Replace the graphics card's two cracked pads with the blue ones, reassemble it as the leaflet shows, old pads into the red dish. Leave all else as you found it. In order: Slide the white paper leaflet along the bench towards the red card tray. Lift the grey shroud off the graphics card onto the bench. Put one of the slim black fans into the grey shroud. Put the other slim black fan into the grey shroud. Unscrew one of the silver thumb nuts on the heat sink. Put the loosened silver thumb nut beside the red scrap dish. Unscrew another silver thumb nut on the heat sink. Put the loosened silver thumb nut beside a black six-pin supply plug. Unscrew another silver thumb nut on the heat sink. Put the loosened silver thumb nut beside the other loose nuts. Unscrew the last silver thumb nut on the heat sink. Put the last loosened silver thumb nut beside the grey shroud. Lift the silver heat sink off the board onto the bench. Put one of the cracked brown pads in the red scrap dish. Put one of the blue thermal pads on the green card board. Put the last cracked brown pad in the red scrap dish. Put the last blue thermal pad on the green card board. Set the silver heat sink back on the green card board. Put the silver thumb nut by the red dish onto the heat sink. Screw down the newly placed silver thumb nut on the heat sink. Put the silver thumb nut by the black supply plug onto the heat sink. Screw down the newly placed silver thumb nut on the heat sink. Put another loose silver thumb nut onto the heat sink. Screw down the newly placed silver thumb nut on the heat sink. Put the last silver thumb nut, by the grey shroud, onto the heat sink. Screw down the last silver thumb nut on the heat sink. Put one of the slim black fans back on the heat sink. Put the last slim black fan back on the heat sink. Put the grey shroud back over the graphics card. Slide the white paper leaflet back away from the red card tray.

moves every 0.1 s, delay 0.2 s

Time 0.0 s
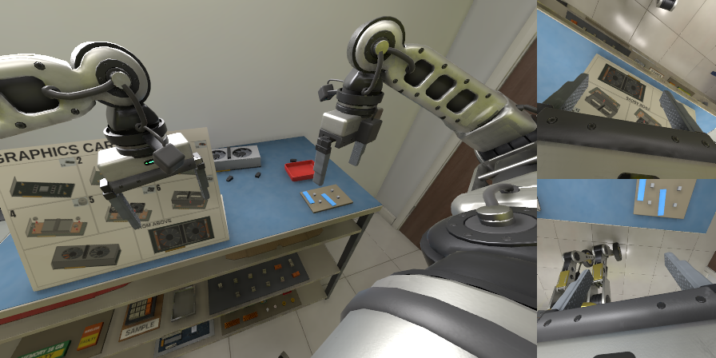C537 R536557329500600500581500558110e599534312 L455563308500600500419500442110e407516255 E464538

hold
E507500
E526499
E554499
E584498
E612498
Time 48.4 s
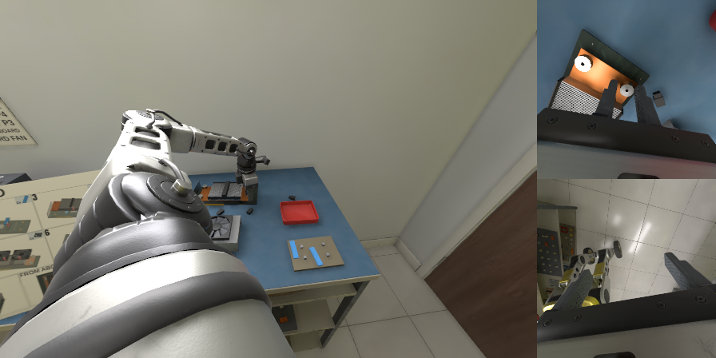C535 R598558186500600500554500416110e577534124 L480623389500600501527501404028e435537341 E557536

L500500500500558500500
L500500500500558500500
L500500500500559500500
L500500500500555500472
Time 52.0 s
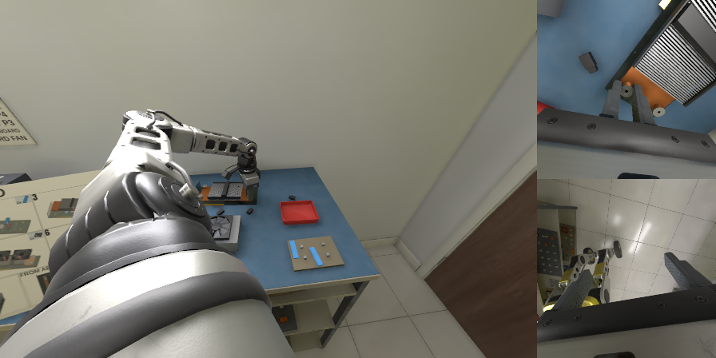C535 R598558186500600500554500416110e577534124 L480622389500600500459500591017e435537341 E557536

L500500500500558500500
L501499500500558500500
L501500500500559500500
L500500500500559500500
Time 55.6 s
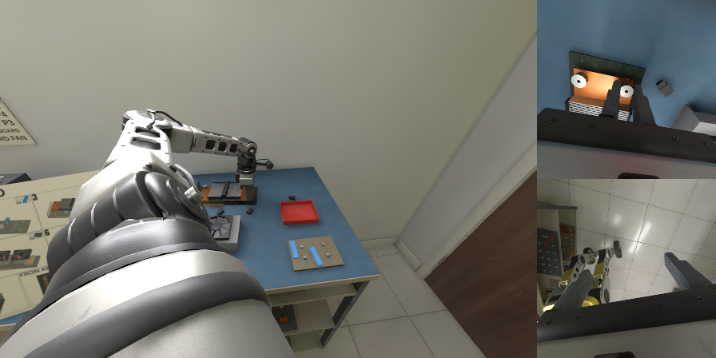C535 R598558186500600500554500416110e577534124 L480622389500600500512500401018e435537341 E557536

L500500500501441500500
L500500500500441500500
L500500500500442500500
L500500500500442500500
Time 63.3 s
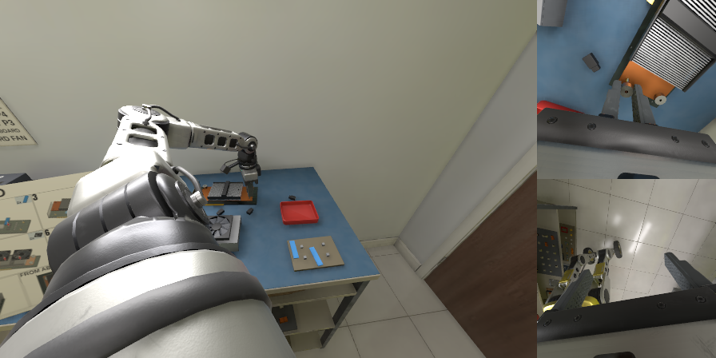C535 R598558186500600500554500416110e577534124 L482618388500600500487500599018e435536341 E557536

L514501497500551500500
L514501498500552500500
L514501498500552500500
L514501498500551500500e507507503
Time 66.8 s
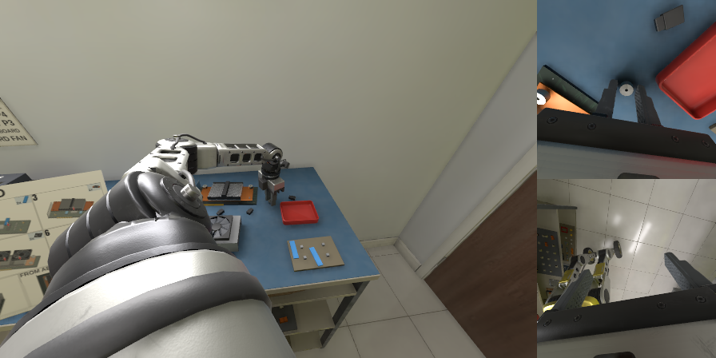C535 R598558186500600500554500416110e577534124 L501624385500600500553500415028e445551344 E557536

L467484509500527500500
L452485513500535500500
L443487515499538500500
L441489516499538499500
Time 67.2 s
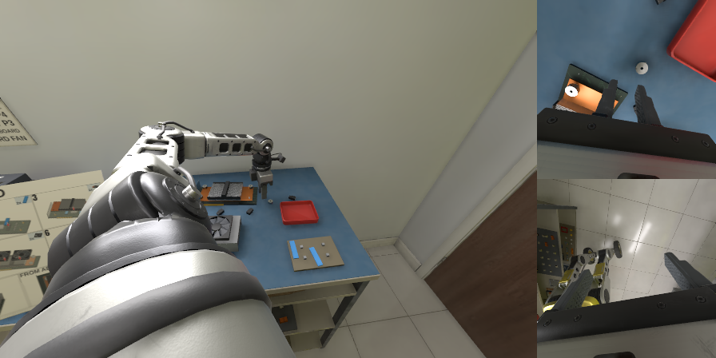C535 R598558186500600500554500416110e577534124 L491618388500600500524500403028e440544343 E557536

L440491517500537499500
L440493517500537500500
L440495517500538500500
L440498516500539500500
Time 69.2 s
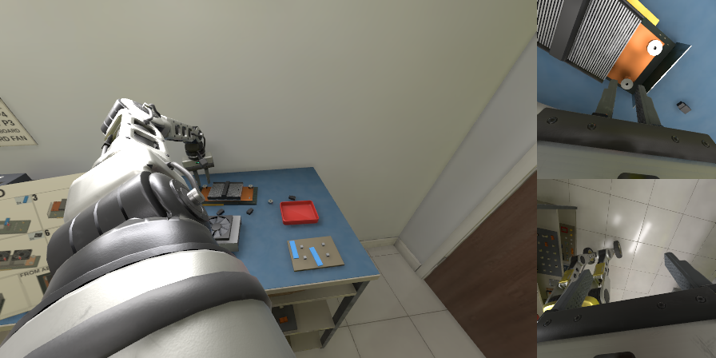C535 R598558186500600500554500416110e577534124 L430617405501600500407501463028e432532339 E557536

L500508500500503500472
L500503500
hold
hold
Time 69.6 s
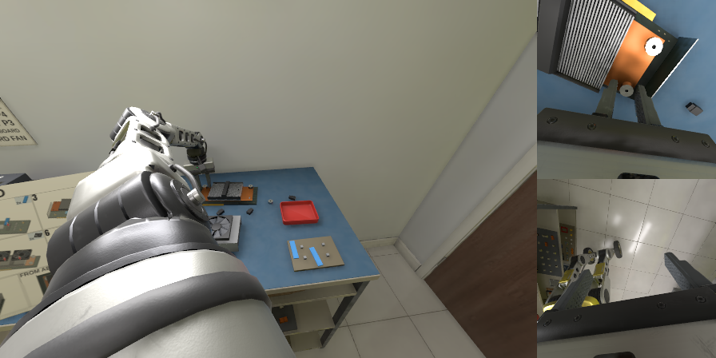C535 R598558186500600500554500416110e577534124 L430623405500600499404500474019e434536340 E557536

L500501500500496500500
L500501500501475500500
L500501500501454500500
L501501500500445500500
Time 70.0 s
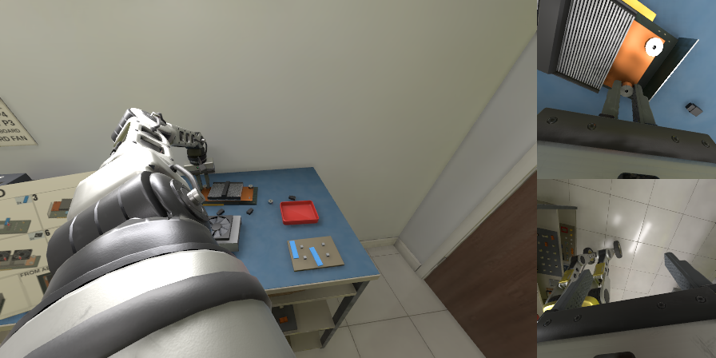C535 R598558186500600500554500416110e577534124 L430623405500600499406500466018e433536340 E557536

L501501500500443500500
L501501500500443500500
L500501500500443500500
L500501500500443500500
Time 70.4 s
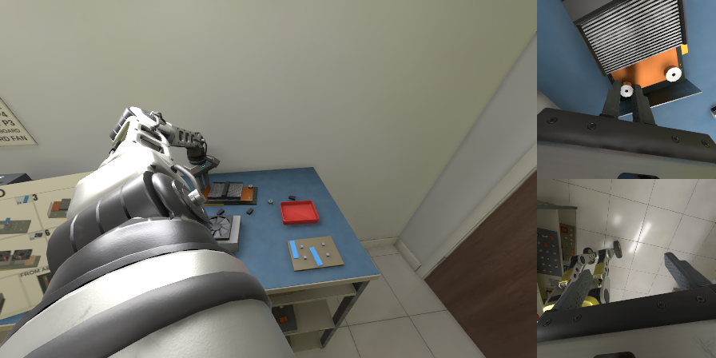C535 R598558186500600500554500416110e577534124 L430623405500600500462500408017e433536340 E557536

L501501500500443500500
L501501500500443500500
L501501500500443500500
L500501500500443500500
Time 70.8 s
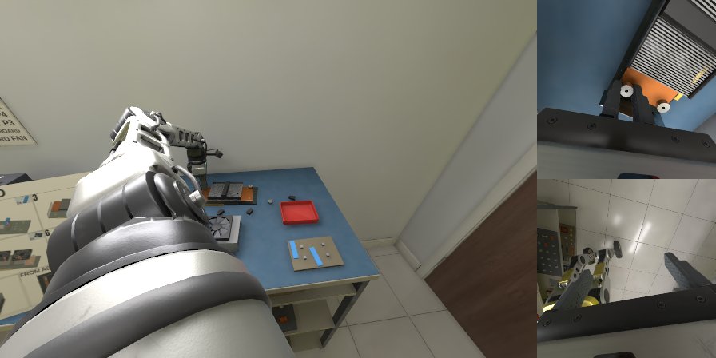C535 R598558186500600500554500416110e577534124 L430623405500600500547500411017e433536341 E557536

L500501500500443500500
L500501500500443500500
L501501500500443501500
L501501500500443501500
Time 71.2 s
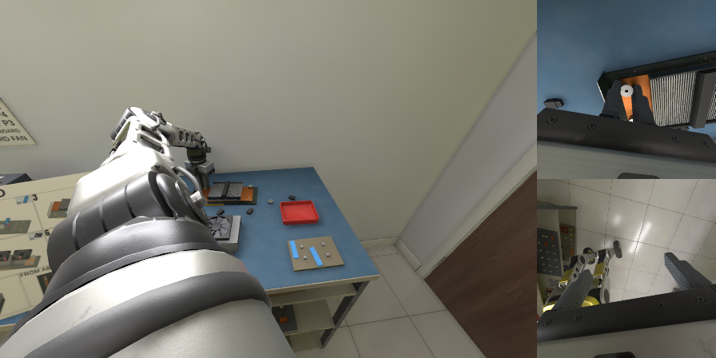C535 R598558186500600500554500416110e577534124 L430623405500600500598500479017e434536341 E557536

L501501500500443500500
L500501500500443500500
L500501500500443501500
L500501500500443501500
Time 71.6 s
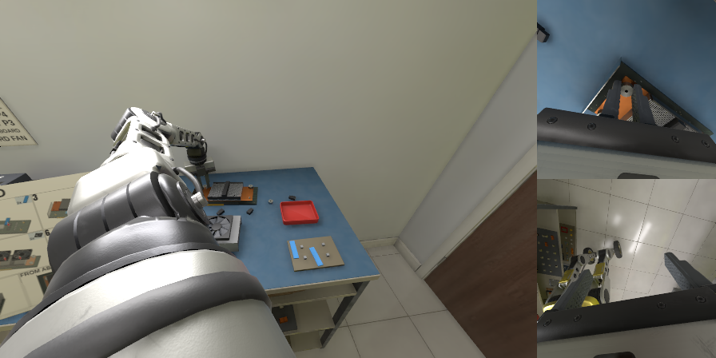C535 R598558186500600500554500416110e577534124 L430623405500600499579501562017e434536341 E557536

L501501500500443501500
L501501500500443500500
L500501500500443500500
L500501500500443500500
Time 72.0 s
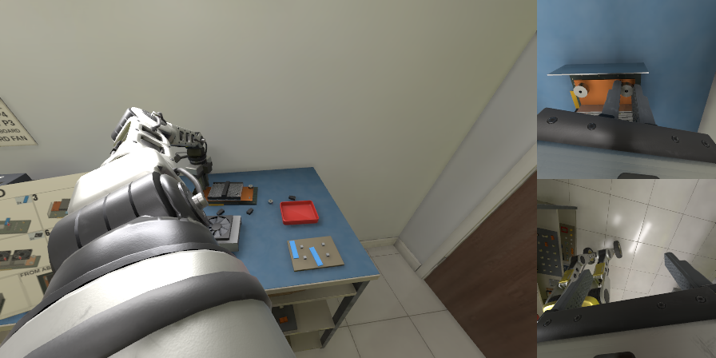C535 R598558186500600500554500416110e577534124 L430623405500600499503501600017e434536341 E557536

L500501500500443501500
L501501500500443501500
L501501500501447500500
L500501500501467500500
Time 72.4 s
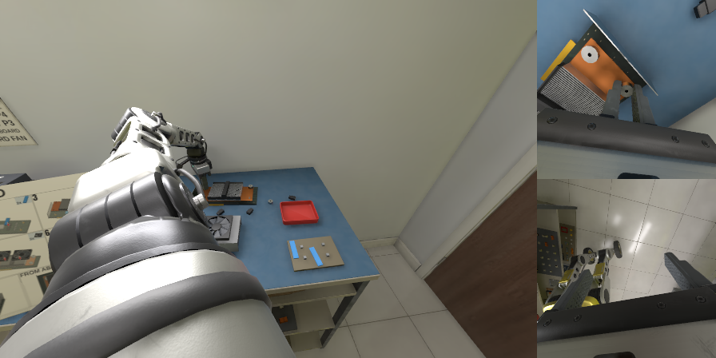C535 R598558186500600500554500416110e577534124 L430623405499600499425500567017e434536341 E557536

L500501500500488500500
hold
hold
L501501500500526500514
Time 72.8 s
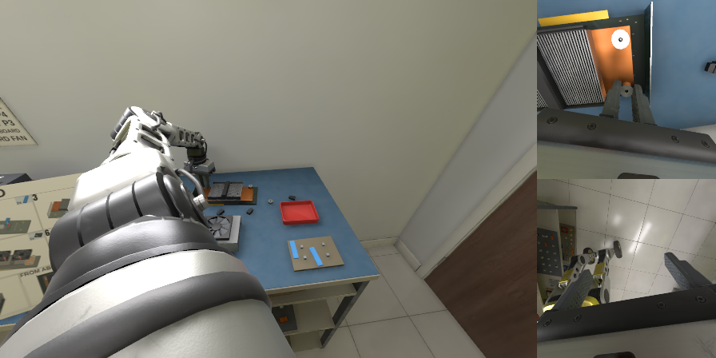C535 R598558186500600500554500416110e577534124 L430623405500600500405500531017e434536341 E557536

L501501500500551500511
L500501500500559500500
L499500500500559500500
L499500500500558500500
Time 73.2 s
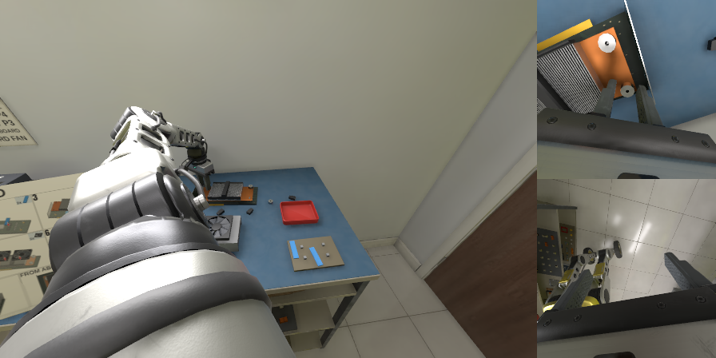C535 R598558186500600500554500416110e577534124 L430623405500600500431500572028e434536340 E557536

L500500501499558500500
L500500501499559500500
L500500500500559500500
L500499500500558500500
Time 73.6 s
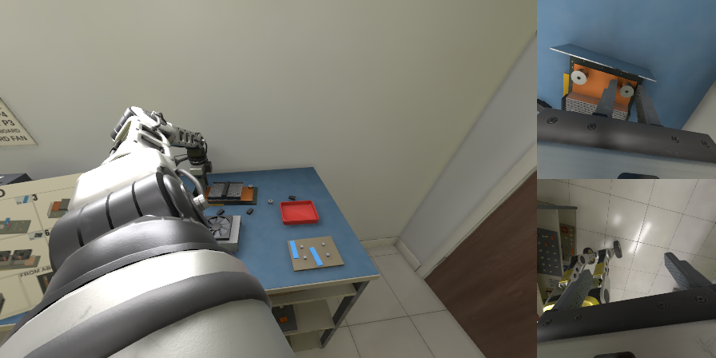C535 R598558186500600500554500416110e577534124 L430623405500600499502501600028e434536341 E557536

L499499500500558500500
L500500500500559499500
L500500500500559499500
L500500500500558500500
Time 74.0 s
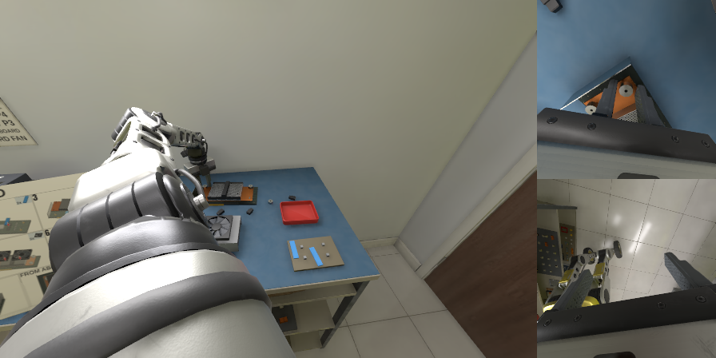C535 R598558186500600500554500416110e577534124 L430623405499600500586501551028e434536341 E557536

L499500500500558500500
L500500500500558500500
L500500500499558500500
L500500500499559500500
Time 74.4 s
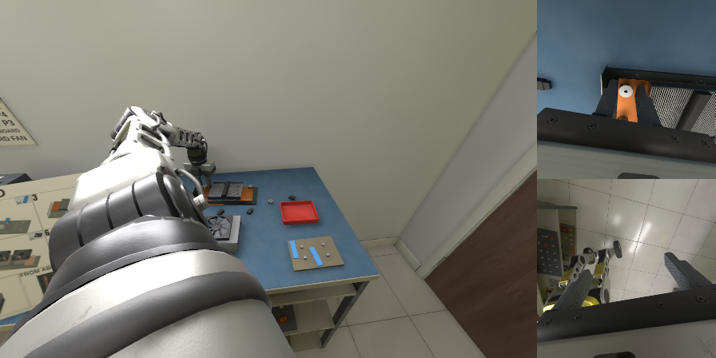C535 R598558186500600500554500416110e577534124 L430623405500600500597500475028e434536341 E557536

L500501500500559499500
L500500500500559499500
L500500500500558500500
L500500500500558500500
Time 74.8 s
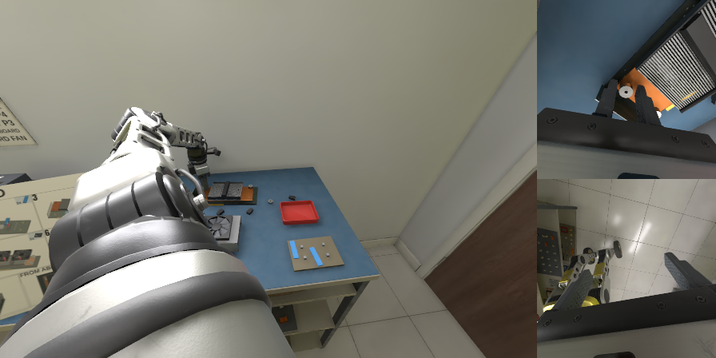C535 R598558186500600500554500416110e577534124 L430623405500600500530500405028e434536341 E557536

L500500500499555500471
L500500500499534500500
L500500500500511500500
hold
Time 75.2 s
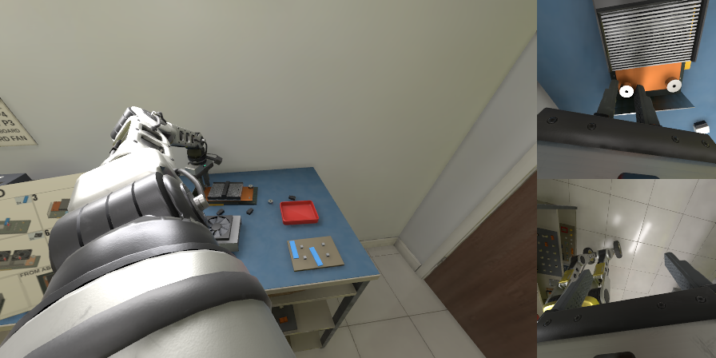C535 R598558186500600500554500416110e577534124 L430623405499600499451499413018e434536341 E557536

L500500500500496500500
L500500500500475500500
L500500500500453500500
L500500500501443500500
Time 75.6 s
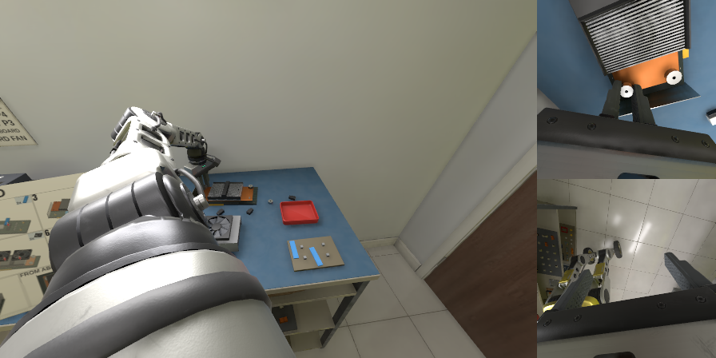C535 R598558186500600500554500416110e577534124 L430623405499600499450499414017e434536341 E557536

L500500500501442500500
L500500500500442500500
L500500500500441500500
L500500500500441501500
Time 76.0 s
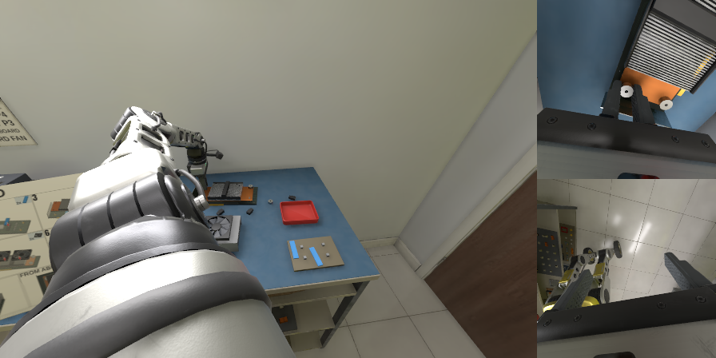C535 R598558186500600500554500416110e577534124 L430623405500600500526500404017e434536341 E557536

L500500500500441501500
L500500500500442501500
L500500500500442501500
L500500500501441501500
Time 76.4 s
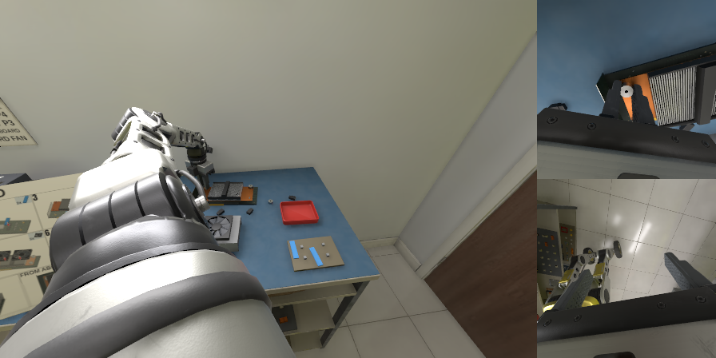C535 R598558186500600500554500416110e577534124 L430623405500600499596500472017e434536341 E557536

L500501500501441501500
L500501500500442501500
L500501500500442500500
L500501500500441500500
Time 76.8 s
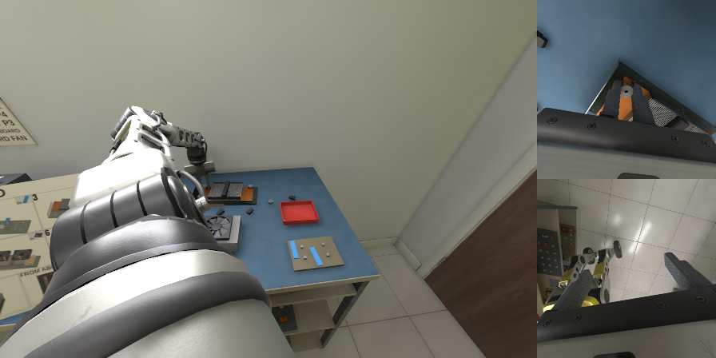C535 R598558186500600500554500416110e577534124 L430623405500600500588500548017e434535341 E557536

L501501500500441500500
L501501500500441501500
L501501500500442501500
L500501500500442500500
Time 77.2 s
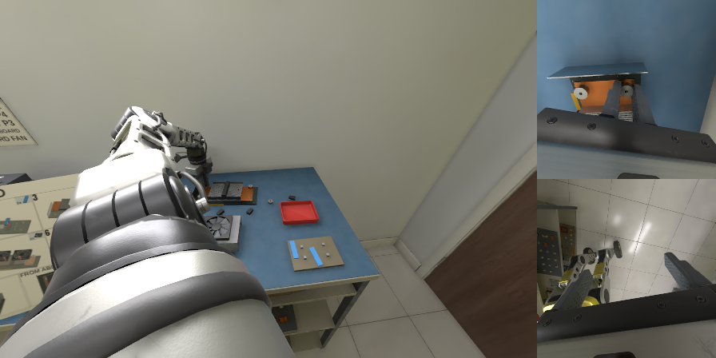C535 R598558186500600500554500416110e577534124 L430623405500600500506500600017e434536341 E557536

L500501500500441500500
L501501500500441500500
L501501500501446500500
L501501500500466500500
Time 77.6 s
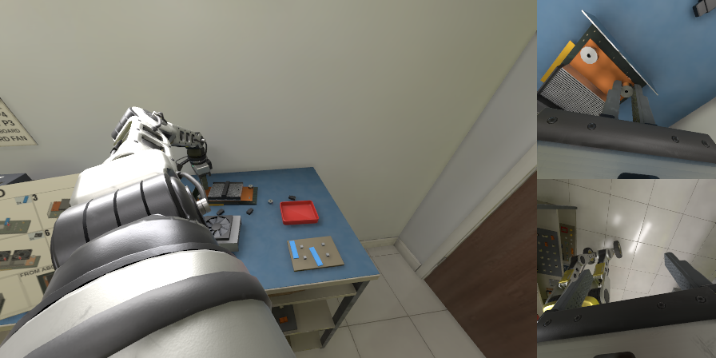C535 R598558186500600500554500416110e577534124 L430623405500600499434500575017e434536341 E557536

L500501500500488500500
hold
hold
L501501500500525500514
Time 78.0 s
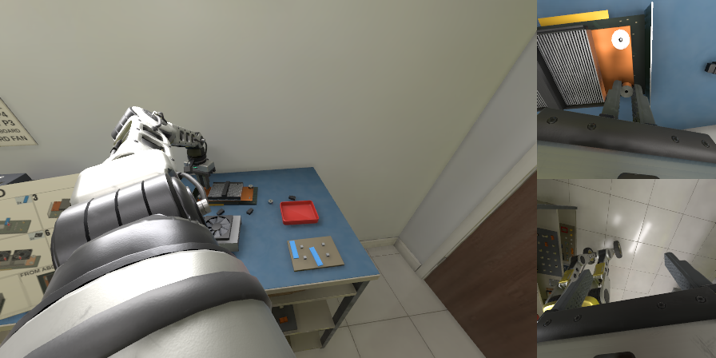C535 R598558186500600500554500416110e577534124 L430623405500600500405500531017e434536341 E557536

L501501500500550500511
L500500501500559500500
L499499501500559500500
L499500500500558500500
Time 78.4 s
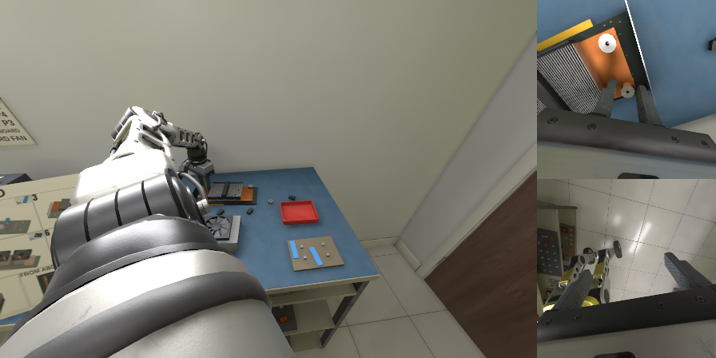C535 R598558186500600500554500416110e577534124 L430623405500600499423500564031e434536341 E557536

L500500500500558500500
L500500500500559500500
L500500500500559500500
L500500500500558500500
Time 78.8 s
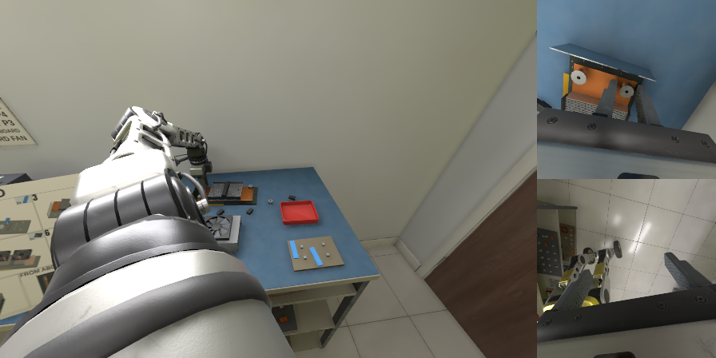C535 R598558186500600500554500416110e577534124 L430623405499600500502500600028e434536341 E557536

L500499500499558500500
L500500500499559500500
L500500500500559499500
L500500501500558499500
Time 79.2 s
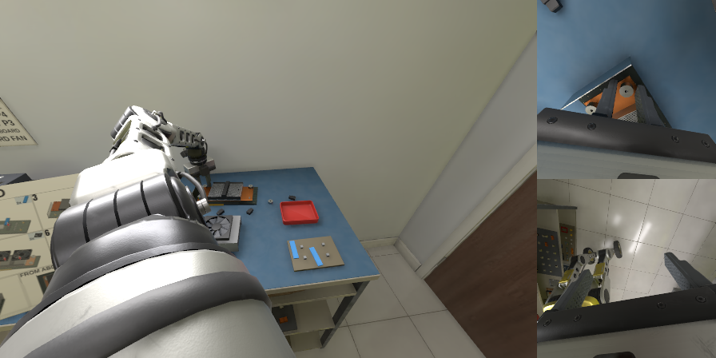C535 R598558186500600500554500416110e577534124 L430623405499600499586501551028e434536341 E557536

L500500500500558500500
L500501500500559500500
L499500500500559500500
L500500500499558500500
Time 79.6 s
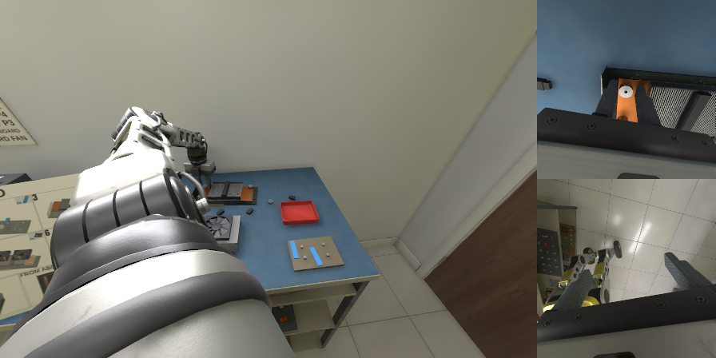C535 R598558186500600500554500416110e577534124 L430623405499600500594500465028e434536341 E557536

L500500500499558500500
L500500500500559499500
L500500500500559499500
L500500500500558500500
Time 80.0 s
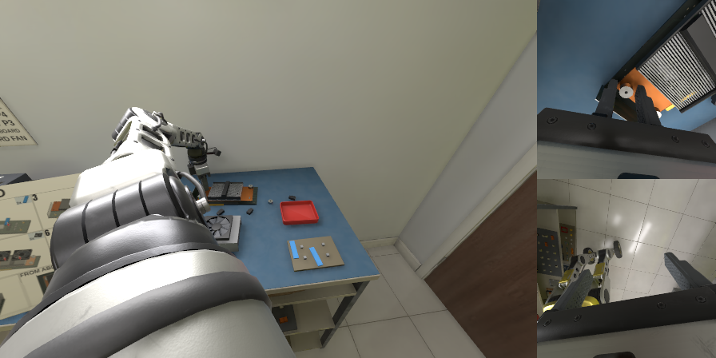C535 R598558186500600500554500416110e577534124 L430623405499600499541500409028e434536341 E557536

L500500500500554500471
L500500500500534500500
hold
hold
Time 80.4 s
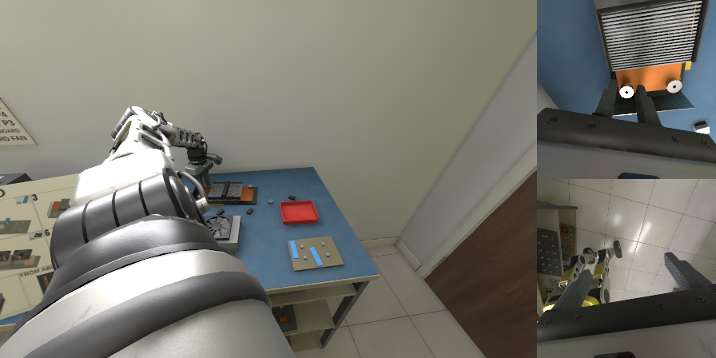C535 R598558186500600500554500416110e577534124 L430623405500600500451500413018e434535341 E557536

L500500500500496500500
L500500500500475500500
L500500500500453500500
L500500500500443500500
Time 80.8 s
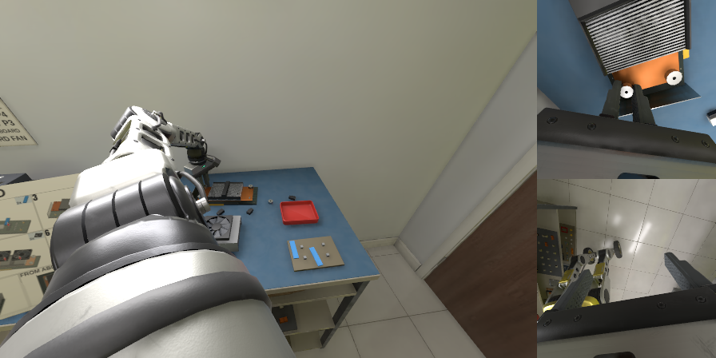C535 R598558186500600500554500416110e577534124 L430623405500600500450500414017e434535341 E557536

L500500500500442500500
L500500500500442500500
L500500500500441500500
L500500500500441501500
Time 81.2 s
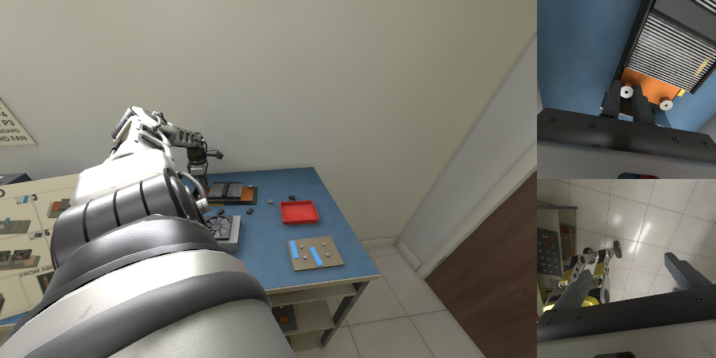C535 R598558186500600500554500416110e577534124 L430623405500600500537500407017e434536341 E557536

L500500500500442501500
L500500500501442500500
L500500500501441500500
L500500500500441501500
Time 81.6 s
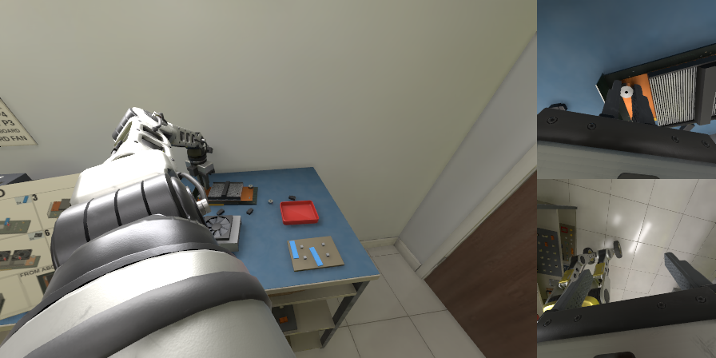C535 R598558186500600500554500416110e577534124 L430623405500600499596500471017e434536341 E557536

L500500500500441501500
L500500500500442501500
L501500500500442501500
L501500500500441500500
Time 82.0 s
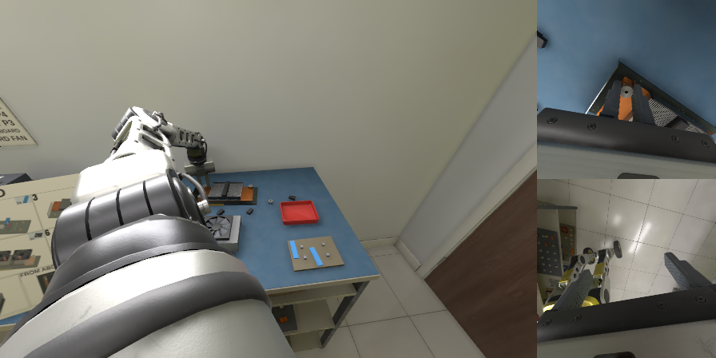C535 R598558186500600500554500416110e577534124 L430623405500600500588500548017e434536341 E557536

L501500500500441500500
L501500500500442500500
L501500500500442500500
L501500500500441501500
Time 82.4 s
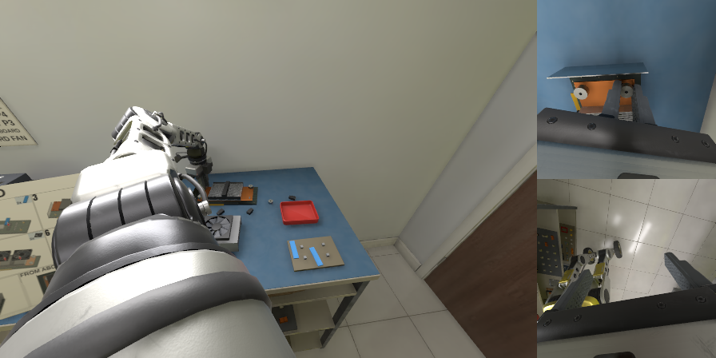C535 R598558186500600500554500416110e577534124 L430623405500600500506500600017e434536341 E557536

L501500500500441501500
L501500500500442500500
L501500500501446500500
L501500500501466500500
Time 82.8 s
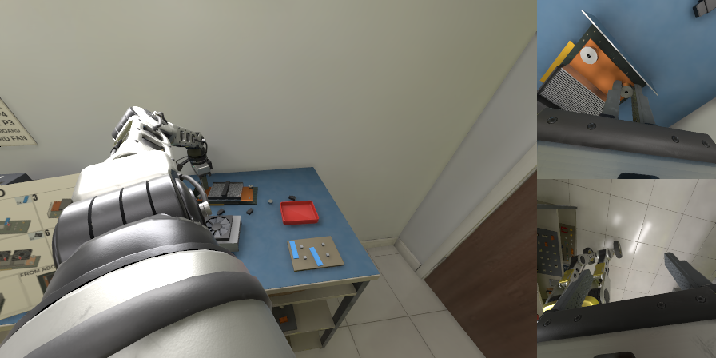C535 R598558186500600500554500416110e577534124 L430623405499600499434500575017e434536341 E557536

L501500500500488500500
hold
hold
L500500500500525500515
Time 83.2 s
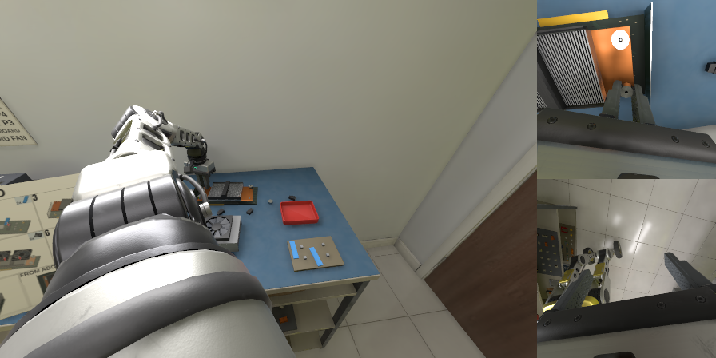C535 R598558186500600500554500416110e577534124 L430623405500600499405500532017e434535341 E557536

L500500500500550500511
L500500500500559500500
L500500500500559500500
L500500501500558500500
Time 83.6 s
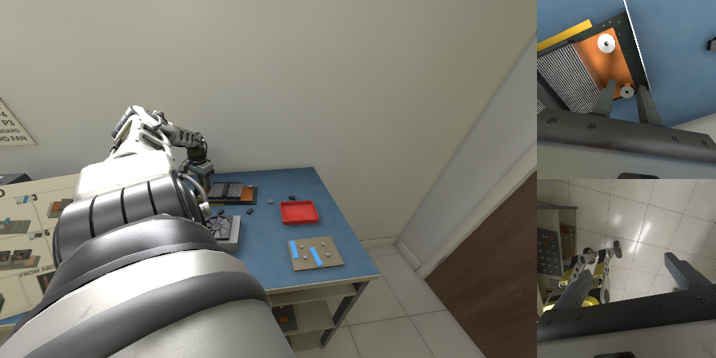C535 R598558186500600500554500416110e577534124 L430623405499600500423500564028e434535341 E557536

L500500501499558500500
L500500500499559500500
L500500500500559499500
L500500500500558499500
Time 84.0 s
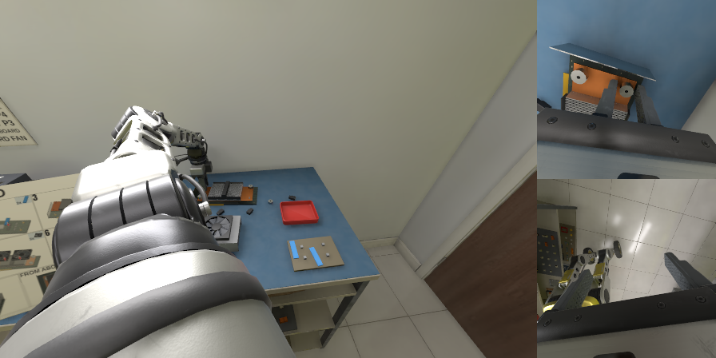C535 R598558186500600500554500416110e577534124 L430623405499600499513501599028e434536341 E557536

L500500500500558500500
L500500500500559500500
L500500500500559500500
L499500500500558500500
